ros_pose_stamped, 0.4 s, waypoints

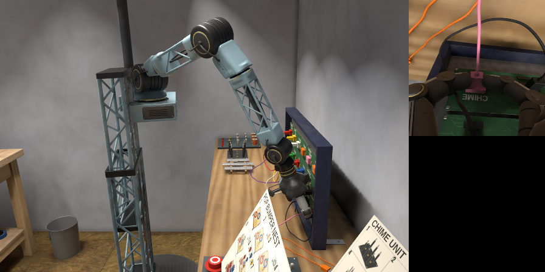R 638 -489 106, 38 -5 -92, 10 99 -2, 13, tips 0 -19 158, 30 126 155, 0 17 159, -30 126 155. Base. Camera 188 -1568 753, 7 96 -28, 100 -9 -5
pose: {position: {x: 0.6379, y: -0.4893, z: 0.1064}, orientation: {x: 0.049, y: 0.979, z: -0.017, w: 0.197}}
gripper: {position: 0.0128}
thumb: {thumb_x: 0.0000, thumb_y: -0.0192, thumb_z: 0.1576}
index: {index_x: 0.0303, index_y: 0.1260, index_z: 0.1554}
middle: {middle_x: 0.0000, middle_y: 0.0169, middle_z: 0.1594}
ring: {ring_x: -0.0303, ring_y: 0.1263, ring_z: 0.1554}
base: {forward: 0.0000, left: 0.0000, turn_left: 0.000}

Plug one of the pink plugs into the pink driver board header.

pose: {position: {x: 0.6373, y: -0.4904, z: 0.1063}, orientation: {x: 0.048, y: 0.979, z: -0.021, w: 0.195}}
gripper: {position: 0.0286}
thumb: {thumb_x: 0.0000, thumb_y: -0.0288, thumb_z: 0.1581}
index: {index_x: 0.0303, index_y: 0.1250, index_z: 0.1564}
middle: {middle_x: 0.0000, middle_y: 0.0268, middle_z: 0.1600}
ring: {ring_x: -0.0303, ring_y: 0.1251, ring_z: 0.1560}
base: {forward: 0.0003, left: 0.0000, turn_left: 0.002}
